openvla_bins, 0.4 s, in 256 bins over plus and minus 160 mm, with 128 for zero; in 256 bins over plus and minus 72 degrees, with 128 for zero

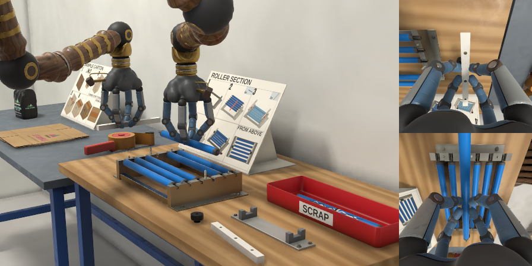R -32 13 1845, 2 98 22, -98 -2 22, 23, tips 0 -22 177, 21 1 177, 2 21 176, -21 -1 176. L -246 -36 2118, 2 97 22, -98 -3 22, 26, tips 0 22 177, 23 0 177, 0 -23 177, -22 0 177. Base. Camera 582, -2 -97 -23

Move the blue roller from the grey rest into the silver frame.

112 149 163 128 128 128 12 128 128 128 128 128 128 127 128 128 128 129 128 128 128 128 128 128 128 14 128 128 128 128 128 128 128 128 128 128 128 128 128 128 128
